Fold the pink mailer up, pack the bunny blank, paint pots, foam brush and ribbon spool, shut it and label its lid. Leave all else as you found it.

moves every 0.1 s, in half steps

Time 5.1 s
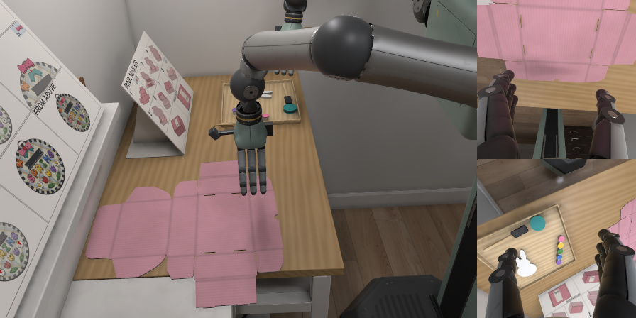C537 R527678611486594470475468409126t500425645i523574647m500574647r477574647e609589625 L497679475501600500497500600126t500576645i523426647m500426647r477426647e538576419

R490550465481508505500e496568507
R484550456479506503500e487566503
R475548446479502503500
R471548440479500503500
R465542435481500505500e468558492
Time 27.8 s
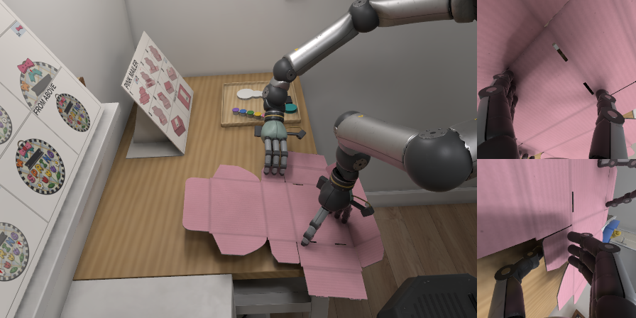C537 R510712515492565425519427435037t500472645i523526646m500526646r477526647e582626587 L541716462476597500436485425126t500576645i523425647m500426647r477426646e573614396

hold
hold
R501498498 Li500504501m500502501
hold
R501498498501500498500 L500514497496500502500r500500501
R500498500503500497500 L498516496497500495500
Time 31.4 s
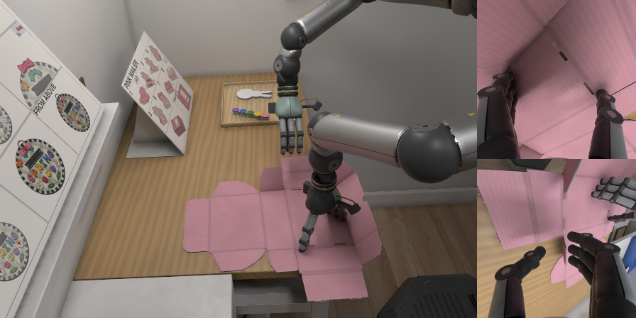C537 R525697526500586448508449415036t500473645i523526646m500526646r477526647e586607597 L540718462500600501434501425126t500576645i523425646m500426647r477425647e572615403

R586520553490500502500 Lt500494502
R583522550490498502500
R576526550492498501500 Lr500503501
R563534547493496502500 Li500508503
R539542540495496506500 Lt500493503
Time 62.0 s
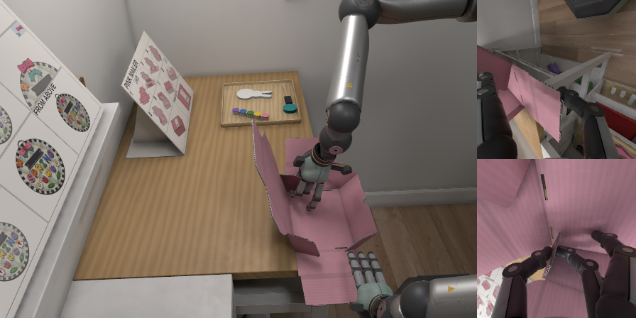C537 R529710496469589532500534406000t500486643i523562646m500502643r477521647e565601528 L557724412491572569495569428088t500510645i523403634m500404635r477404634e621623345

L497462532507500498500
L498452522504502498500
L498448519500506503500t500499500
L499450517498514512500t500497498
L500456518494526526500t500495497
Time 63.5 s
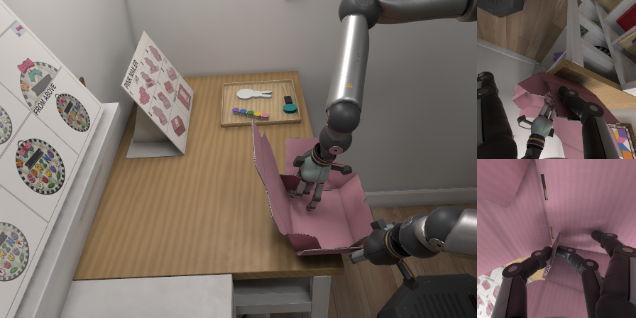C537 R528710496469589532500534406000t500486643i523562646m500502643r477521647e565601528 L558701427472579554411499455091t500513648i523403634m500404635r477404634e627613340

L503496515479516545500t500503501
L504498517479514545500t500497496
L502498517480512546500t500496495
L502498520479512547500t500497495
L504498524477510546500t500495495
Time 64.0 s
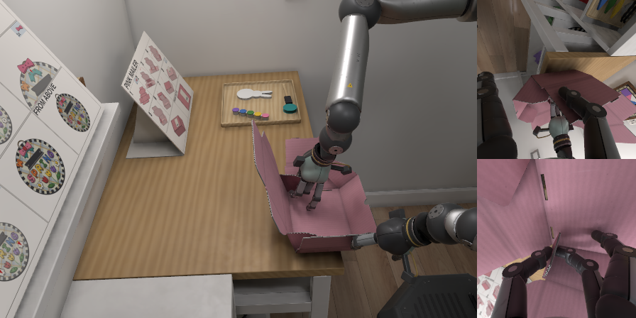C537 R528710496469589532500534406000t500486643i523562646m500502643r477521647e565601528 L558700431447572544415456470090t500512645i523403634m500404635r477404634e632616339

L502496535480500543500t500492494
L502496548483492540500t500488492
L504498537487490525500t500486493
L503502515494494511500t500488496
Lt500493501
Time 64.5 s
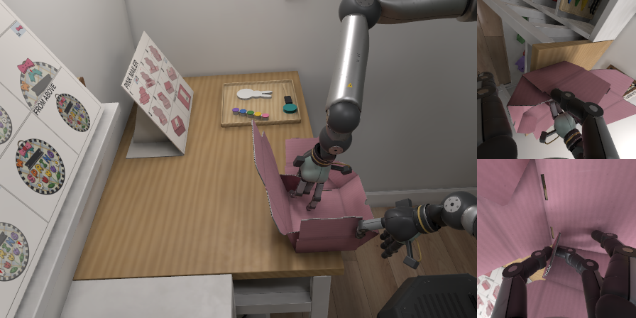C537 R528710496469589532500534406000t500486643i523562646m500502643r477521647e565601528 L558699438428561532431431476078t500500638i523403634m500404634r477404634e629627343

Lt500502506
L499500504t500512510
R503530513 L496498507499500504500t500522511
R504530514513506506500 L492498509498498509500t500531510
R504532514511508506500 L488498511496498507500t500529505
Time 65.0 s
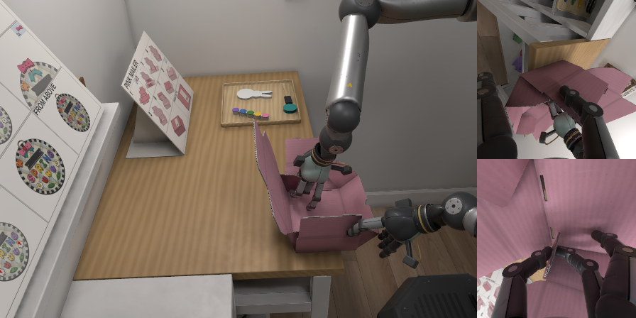C537 R529710496469589532499533406000t500486643i523562646m500502643r477521647e565601528 L558699439425558532434429476092t500514649i523403634m500404634r477404634e628629344

R504534514509508505500 L483496512495498503500t500519500
R506536515508508506500 L475496511494498495500t500506496
R507536516505510507500 L467494515493498489500t500494495
R507538516503510505500 L463492514490498487500t500481494r500503502
R507540516505510504500 L463492514490498487500r500504503
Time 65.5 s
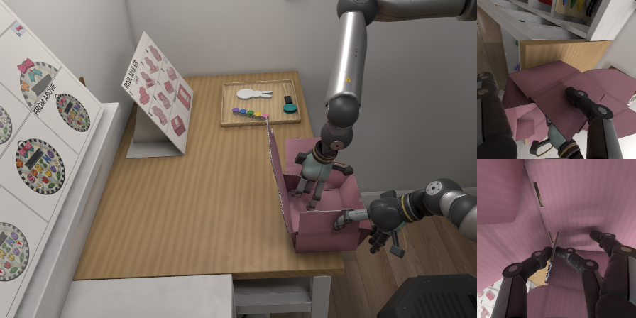C537 R530711496469591527492526404000t500486642i523560646m500502643r477521647e564601534 L551698441428564527431431479101t500523646i523403634m500404634r477402633e621629347

R507540516505510504500 L467494515489498488500r500506504
R507542516502510504500 L472496516488498493500r500506504
R507542516502512504500 L474496515486498499500r500506504
R507544516503512503500 L482498516486498501500
R506542515506508502500 L486502520487498503500
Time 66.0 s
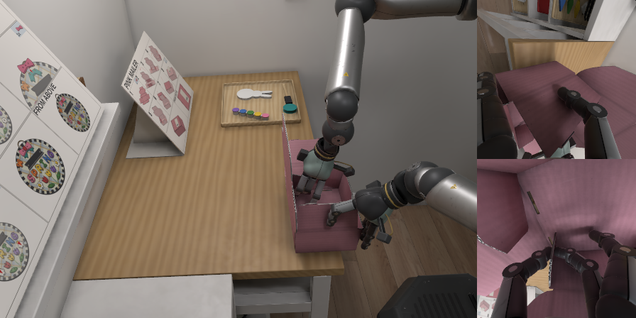C537 R531712497468593519483514402000t500487642i523559647m500501642r477521647e564602541 L545697445431570518428432488090t500510643i523403634m500403634r477404634e609628353

L493508528489498504500
L493512531492498501500r500499500
L490518531495500493500m500502502
L484522529497500485500m500503502r500498499
L481524523498500477500m500505503
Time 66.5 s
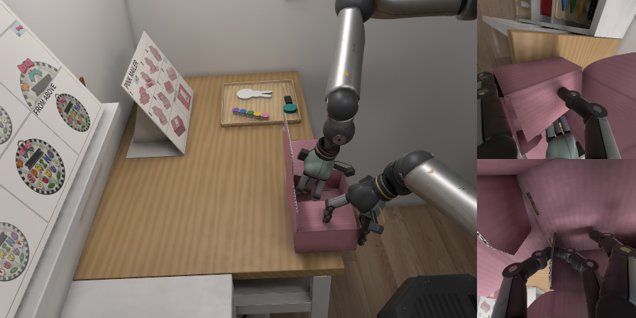C537 R531712497468593518483513402000t500487642i523559647m500501642r477521647e564602542 L544700451434573514425434492090t500510643i523403634m500402633r477402633e601634362

L482526516494502472500i500499499m500506504r500502501
L484528513493502468500i500496496r500502501
L488530508492502462500
L493530505492502460500i500503502m500497498
L499528502491504461500i500509506m500495497e456470541
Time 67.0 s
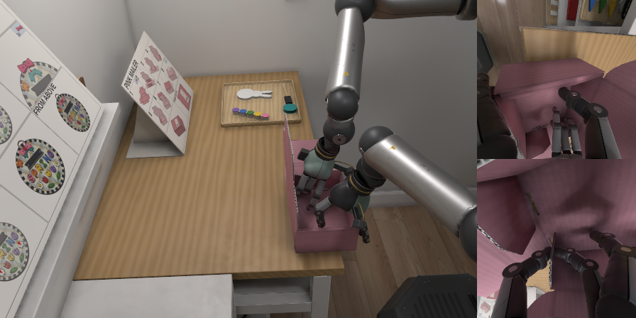C537 R531712498468593518482513402000t500487642i523559646m500502642r477521647e564602542 L542707454462592512408462499090t500512644i523401631m500404634r477404634e591635375

L504524498492506462500i500513509e454450537
L507520495489512463500i500513509m500498498e455444536
L506514492485522464500m500502502e457446542
L506510492484532469500i500504504m500501501e459442547
L508506494485540474500e463442548
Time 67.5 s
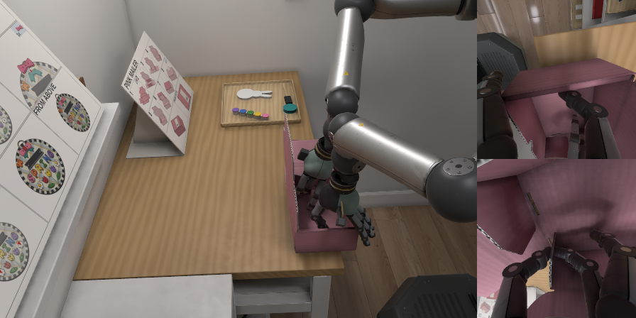C537 R531712498468593518482513402000t500487642i523559646m500502642r477521647e564602542 L545711454493600504403492522092t500512644i523412641m500402633r477404634e579621385

L508504494484546484500i500488491e471442541
L508504494485548493500i500491493e478446536
L506504492487550500500e482446532
L505504494489550504500e488462524
L502504494489552507500e494478513
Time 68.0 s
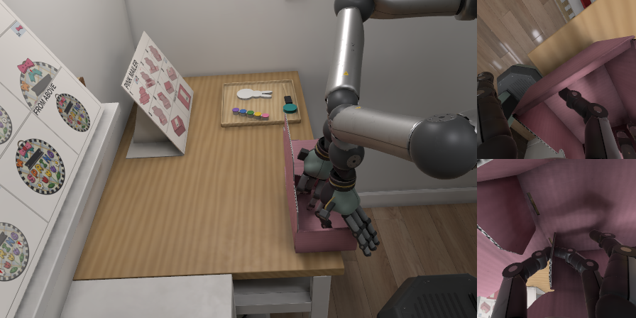C537 R531712498468593518482513402000t500487642i523559646m500501642r477521647e564602542 L547711452494600495424499565094t500512644i523403634m500401633r477404634e573607395

L499504494491552508500
L498504496491550511500
L495504496493550512500i500501500
L495504496495536509500
hold
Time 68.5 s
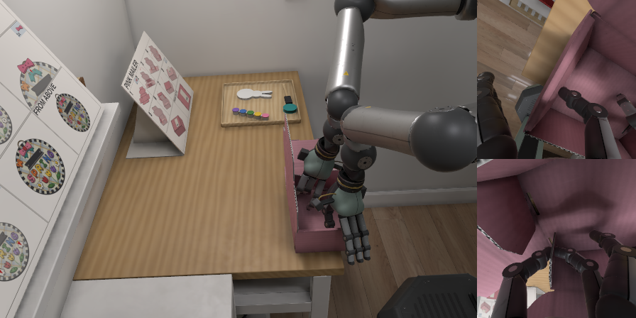C537 R531712498468593518482513402000t500487642i523559646m500502642r477521647e564602542 L547712451483598493456499590093t500512644i523404634m500401633r477404634e573604395

L497502500500502500500
L497502500
Lt500499500i500505504m500504503r500506504
L497502497499506504500t500501502i500526513m500529514r500526513
L494502498496516507500t500501501i500526512m500529513r500526512
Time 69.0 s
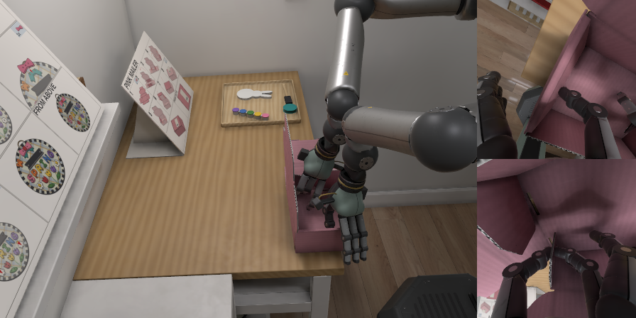C537 R531712498468593518482513402000t500487642i523559646m500502642r477521647e564602542 L547712451481598493459499591086t500512644i523410638m500408638r477411639e573603395

L493502496495520509500r500520508
L494502495497522510500i500511502m500510502r500510502
L494502495497524510500i500507501m500507501r500507501
L491502495495522512500t500499500i500506500m500506500r500506500
L491502495495520512500i500506500m500506500r500505500
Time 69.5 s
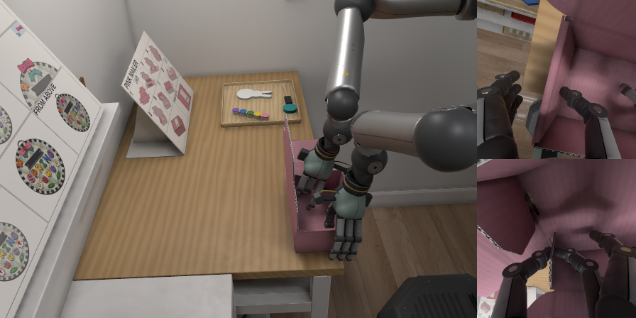C537 R531712498468593518482513402000t500487642i523559646m500502642r477521647e564602542 L545712451469595494481500598061t500514645i523436646m500435646r477435647e573602394

L489502494497518510500i500506500m500505500r500505500
L489502494498514512500i500506500m500506500r500505500e501492493
L488502493498510512500i500506500m500506500r500505500e501496493
L486502491497508513500i500506500m500506500r500505500e502502494
L485504490499506514500i500506500m500506500r500505500e504502493
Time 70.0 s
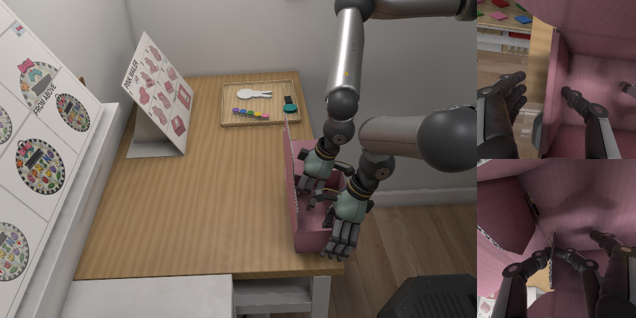C537 R531712498468593518482513402000t500487642i523560646m500502642r477521647e564602542 L542712450458591497493500600055t500516646i523445646m500444646r477443647e574601392

L485504490500506513500i500506500m500506500r500505500
L485506487500504513500i500506500m500506500r500505500
L486506486500502513500i500506500m500506500r500505500
L485504487500502510500t500495498i500506500m500506500r500505500
L486506489498502509500t500495498i500506500m500506500r500505500
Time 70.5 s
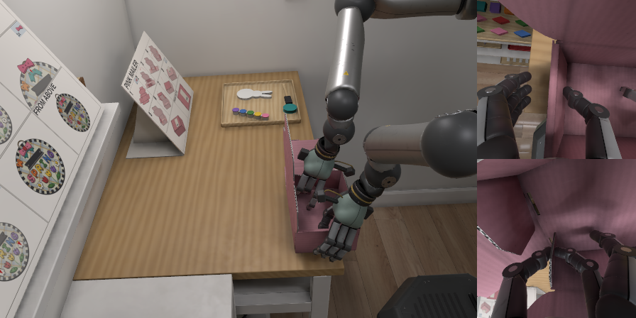C537 R531712498468593518482513402000t500487642i523560646m500501642r477521647e564602542 L539712448449586499497499600049t500519647i523452646m500452646r477449646e575602389

L487506487499502507500t500495498i500506500m500506500r500505500
L488504490501500506500t500495498i500506500m500506500r500505500
L486504489499498504500t500496498i500505500m500506500r500505500e503512490
L488506490497498503500i500505500m500505500r500505500e503520487
L488504490497498503500t500496498i500505500m500505500r500505500e504520485
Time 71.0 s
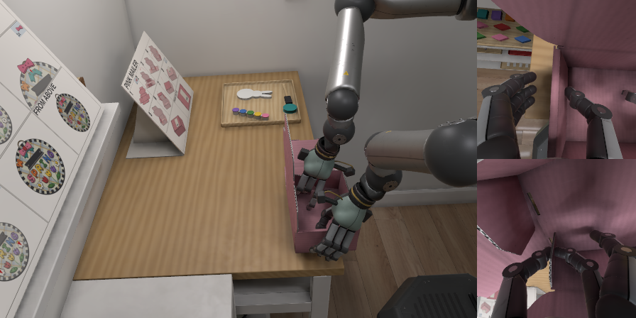C537 R531712498468593518482513402000t500487642i523560646m500501642r477521647e564602542 L537712448445583499498500600044t500522646i523461646m500460646r477457646e576604387

L488504490499498504500t500496498i500505500m500505500r500505500e505514488
L488504490t500496498i500505500m500505500r500505500
L488504490500498503500t500497499i500505500m500505500r500505500
L488504490499498504500t500497499i500505500m500505500r500505500
L489504491t500497499i500505500m500505500r500505500
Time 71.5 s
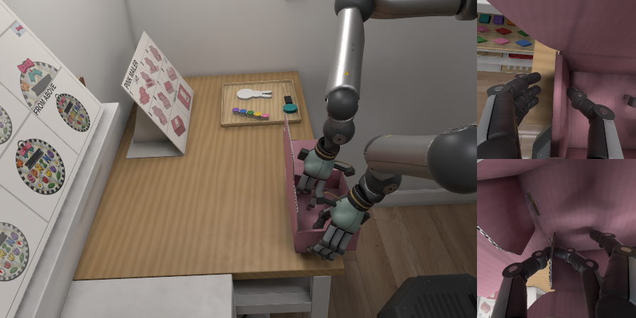C537 R531712498468593518482513402000t500487642i523560646m500501642r477521647e564602542 L536712447442582499498500600041t500525646i523467646m500466646r477463646e576606386

L489504491t500497499i500504500m500505500r500505500
L491502492499498502500t500497499i500505500m500505500r500505500
L492502494t500497499i500504500m500504500r500505500
Lt500497499i500504500m500504500r500505500
Li500504500m500504500r500505500
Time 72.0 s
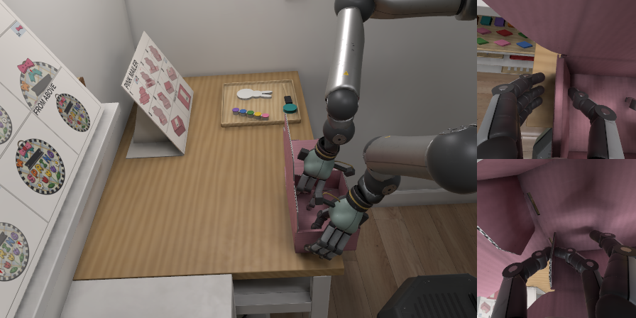C537 R531712498468593518482513402000t500487642i523560646m500501642r477521647e564602542 L535712446441581498498500600037t500527646i523473646m500473646r477470647e576606386

L495502496500500500500t500497499i500504500m500504500r500505500
Lt500497499i500504500m500504500r500505500
Li500504500m500504500r500505500
Lt500498499i500504500m500504500r500505500
Li500504500m500504500r500505500
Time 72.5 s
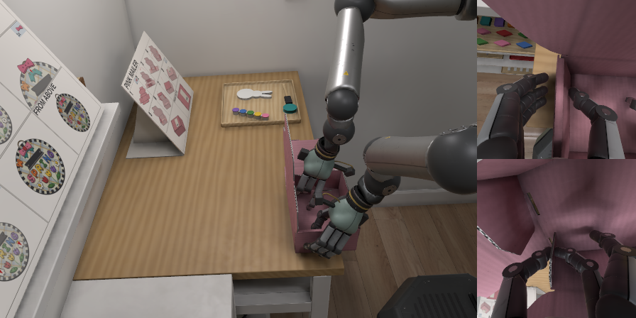C537 R531712498468593518482513402000t500487642i523560646m500501642r477521647e564602542 L534712446441581499498500600031t500528646i523479646m500479646r477477647e577606385

Li500504500m500504500r500505500
L497502497t500498499i500504500m500504500r500505500
Lt500499499i500504500m500504500r500505500
Li500504500m500504500r500505500
Lt500499500i500504500m500504500r500505500
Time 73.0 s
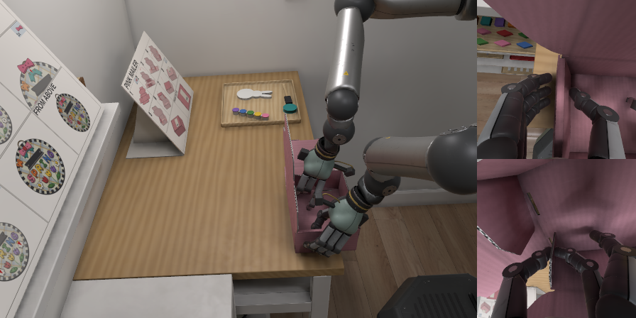C537 R531712498468593518482513402000t500487642i523560646m500501642r477521647e564602542 L534712446441581499498500600027t500529645i523485646m500485646r477484647e577606385

Lt500499500i500504500m500504500r500505500
Lt500499500i500504500m500504500r500505500
Lt500499500i500504500m500504500r500505500
Li500504500m500504500r500505500
Li500504500m500504500r500505500
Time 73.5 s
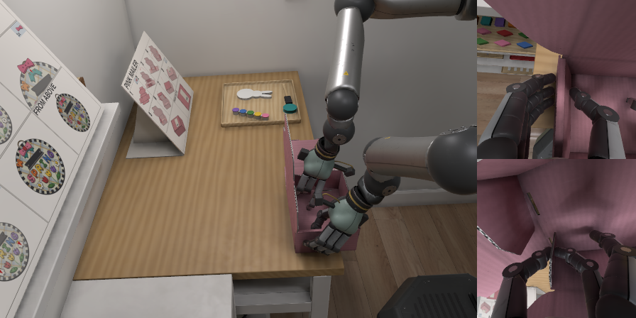C537 R531712498468593518482513402000t500487642i523560646m500501642r477521647e564602542 L534712446441581499498500600022t500530645i523490646m500490646r477491647e577606385

Li500504500m500504500r500505500
Li500504500m500504500
Lt500495499i500502500m500501500r500503499
Lt500481494i500507496m500507496r500509495
Lt500469487i500513493m500513493r500515492
Lt500465484i500516492m500516492r500517491
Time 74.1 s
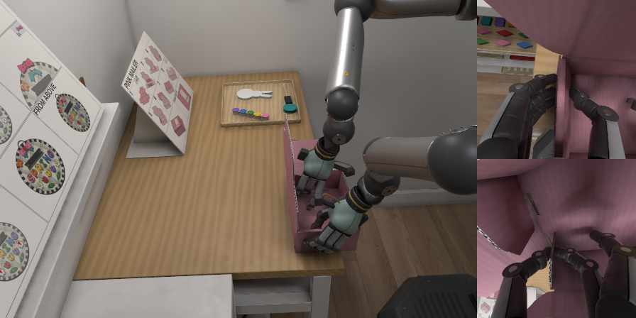C537 R531712498468593518482513402000t500487642i523559646m500501642r477521647e564602542 L534712446441581499498500600016t500527644i523493646m500494646r477494646e577606385

Li500516492
Li500517492m500516492r500518491
Lt500474488i500517492m500516492r500519491
Lm500516492
R502534510514502499500t500512495i500503500m500486493
R501528508511502499500t500501500i500500501m500498500 L499502504
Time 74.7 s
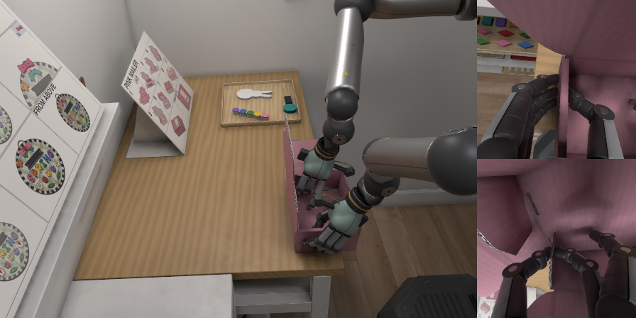C537 R531713498468593518482513402000t500487642i523559646m500502642r477521647e564602542 L534713445441581498497501600003t500518642i523497645m500497645r477498646e577606385

R502522507t500499500i500501500m500501500r500501500
R501514506508500499500 L500504503
R500506503506500499500t500500499i500502501r500502500 L500506503
R502498501504500501500t500500499i500503501m500501500r500502500 L500506503
R503482500502500501500t500496500i500507500m500504500r500505500
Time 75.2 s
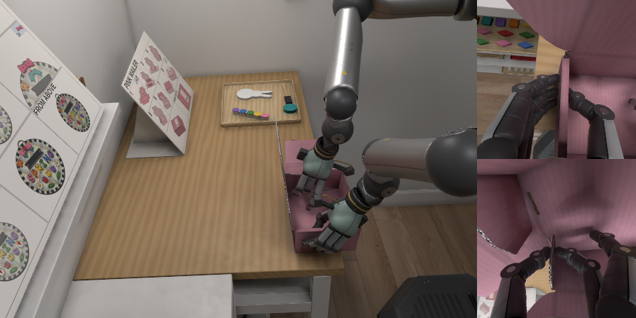C537 R531712498469593518483513402002t500484642i523561647m500504643r477523647e564602543 L534713445441581498497500600003t500518642i523497645m500497645r477498645e577606385

R506458502t500485501i500511499m500516502r500511500e500468500 L500508503
R508444506t500475502i500510500m500522503r500512500 Li500516491r500518490
R510440510501496498500t500473501i500505500m500523503
R509446520498488496500t500485501i500499500m500519502 L502508501
R506452531495482493500t500496501m500513501
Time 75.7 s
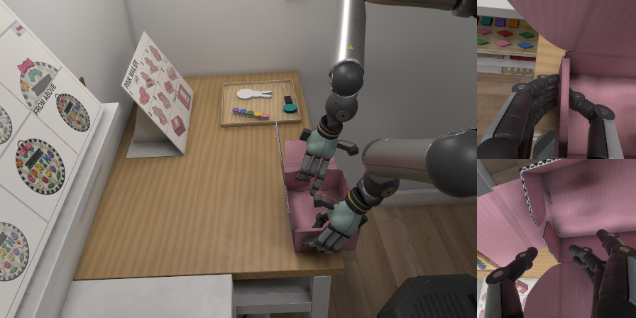C537 R533697501469594515489512401053t500459644i523569647m500530646r477535647e565592549 L534713445441581499497500600003t500519642i523498645m500498644r477498645e577606385

R505458538492476491500t500502501i500497500
R506464544490470490500t500503501i500498500m500504500
R505466548489466488500i500497500
R505466548489466488500i500497500
R503466547489466488500t500501500i500497500e539478579
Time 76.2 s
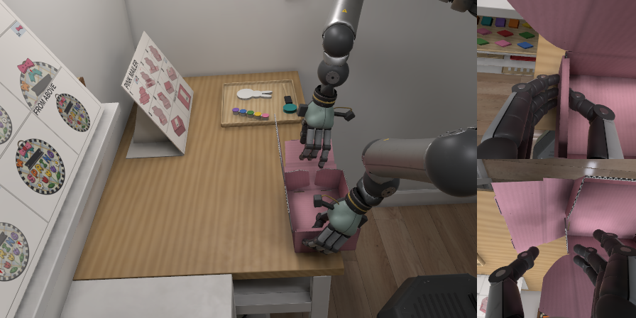C537 R534687512477597498519503402056t500462645i523565647m500536646r477536647e572585573 L534713445441581498497500600003t500519642i523498645m500498644r477498645e577606385

R503466547490466487500i500498500
R504474537490472490500i500498500
R502486520i500497500
R501496506498496499500i500497500
R500500497i500497500
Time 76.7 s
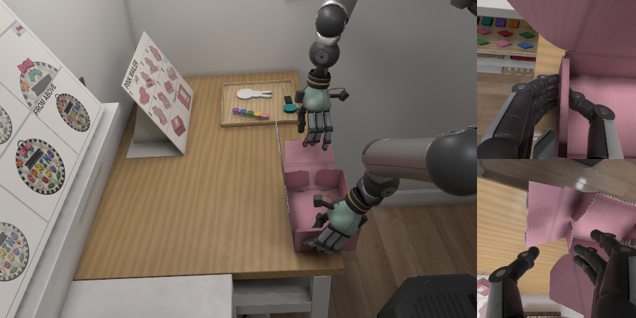C537 R535683519483598489535496407056t500462645i523561647m500536646r477536647e580582585 L534713445441581498497500600003t500519642i523498645m500498644r477498645e577606385

Ri500497500
Ri500497500
Ri500497500 Lt500477490r500518490
Ri500497500
Ri500497500
Ri500497500
Ri500497500
Ri500497500
Ri500497500
Ri500497500
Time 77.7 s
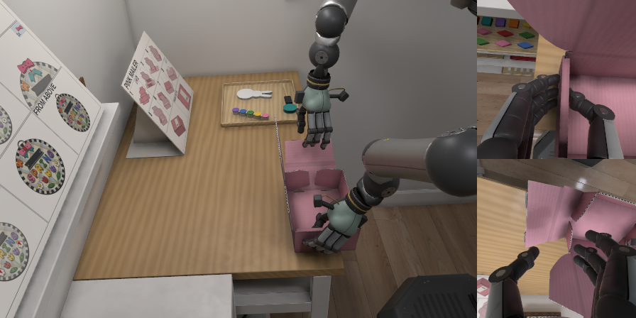C537 R534683518483598489535496406056t500462645i523553646m500536646r477536647e579582585 L534713445441581498497500600003t500519642i523498645m500498644r477498645e577606385

R503504513499490502500i500496500
R505514541492472506500
R508522563487456510500i500496500
R507526573484450510500i500497500
R507526570484450510500i500497500
